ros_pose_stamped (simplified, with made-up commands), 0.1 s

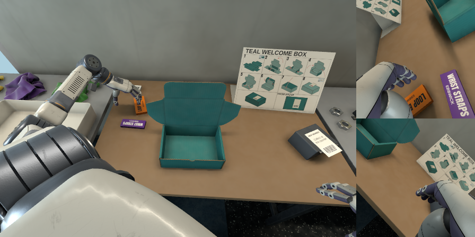R 458 -214 155, 13 17 -98, 58 79 21, 96, tips 15 -12 123, 21 106 124, 4 107 125, -13 107 121, -28 104 102. L 396 600 106, 0 -1 -100, -75 67 0, 90, tips 15 6 124, 21 -99 125, 4 -99 125, -13 -100 122, -27 -98 106. Base. Head 40 50. Camera 109 50 669, 49 41 -77, 64 -77 0
right_pose: {position: {x: 0.4585, y: -0.2136, z: 0.1554}, orientation: {x: 0.311, y: 0.945, z: 0.099, w: 0.035}}
right_gripper: {position: 0.0960}
right_thumb: {thumb_x: 0.0146, thumb_y: -0.0119, thumb_z: 0.1230}
right_index: {index_x: 0.0210, index_y: 0.1055, index_z: 0.1243}
right_middle: {middle_x: 0.0039, middle_y: 0.1065, middle_z: 0.1255}
right_ring: {ring_x: -0.0125, ring_y: 0.1068, ring_z: 0.1212}
right_little: {little_x: -0.0284, little_y: 0.1040, little_z: 0.1024}
left_pose: {position: {x: 0.3958, y: 0.6004, z: 0.1056}, orientation: {x: 0.409, y: -0.912, z: 0.002, w: 0.003}}
left_gripper: {position: 0.0899}
left_thumb: {thumb_x: 0.0148, thumb_y: 0.0056, thumb_z: 0.1240}
left_index: {index_x: 0.0209, index_y: -0.0991, index_z: 0.1253}
left_middle: {middle_x: 0.0041, middle_y: -0.0994, middle_z: 0.1252}
left_ring: {ring_x: -0.0129, ring_y: -0.0999, ring_z: 0.1216}
left_little: {little_x: -0.0274, little_y: -0.0977, little_z: 0.1057}
base: {forward: 0.0000, left: 0.0000, turn_left: 0.000}
head: {pan: 0.697, tilt: 0.872}

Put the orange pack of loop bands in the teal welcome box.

right_pose: {position: {x: 0.4586, y: -0.2136, z: 0.1553}, orientation: {x: 0.311, y: 0.945, z: 0.100, w: 0.035}}
right_thumb: {thumb_x: 0.0147, thumb_y: -0.0120, thumb_z: 0.1233}
right_index: {index_x: 0.0215, index_y: 0.1060, index_z: 0.1242}
right_middle: {middle_x: 0.0039, middle_y: 0.1067, middle_z: 0.1254}
right_ring: {ring_x: -0.0125, ring_y: 0.1070, ring_z: 0.1212}
right_little: {little_x: -0.0280, little_y: 0.1039, little_z: 0.1030}
left_pose: {position: {x: 0.4479, y: 0.6193, z: 0.0846}, orientation: {x: 0.448, y: -0.894, z: 0.001, w: -0.002}}
left_gripper: {position: 0.0894}
left_thumb: {thumb_x: 0.0149, thumb_y: 0.0048, thumb_z: 0.1241}
left_index: {index_x: 0.0208, index_y: -0.0986, index_z: 0.1254}
left_middle: {middle_x: 0.0041, middle_y: -0.0996, middle_z: 0.1252}
left_ring: {ring_x: -0.0129, ring_y: -0.1001, ring_z: 0.1216}
left_little: {little_x: -0.0275, little_y: -0.0999, little_z: 0.1046}
base: {forward: -0.0001, left: 0.0001, turn_left: 0.000}
